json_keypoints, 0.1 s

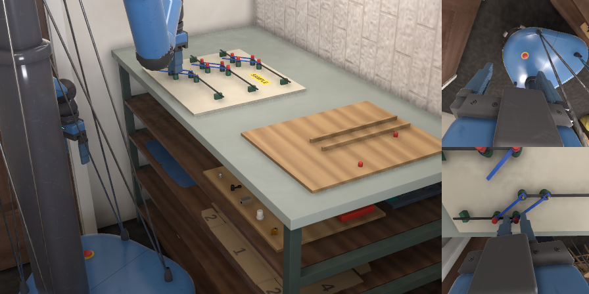R 472 46 828, 0 0 -100, -28 -96 0, 22. L 151 216 597, 0 0 -100, 0 -100 0, 94. Base. Camera -894 -1244 1508, 69 56 -46, 62 -79 -4
{"right": {"points": [472.2, 45.4, 948.1, 477.6, 66.1, 828.2, 465.9, 25.3, 828.1]}, "left": {"points": [150.6, 216.0, 716.6, 150.5, 159.0, 596.6, 150.5, 273.0, 596.6]}, "base": [0.0, 0.0, 0.000]}

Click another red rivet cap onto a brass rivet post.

{"right": {"points": [472.2, 45.4, 950.9, 477.7, 66.1, 830.9, 466.0, 25.3, 830.8]}, "left": {"points": [150.5, 215.9, 716.5, 150.5, 158.9, 596.4, 150.5, 272.9, 596.5]}}
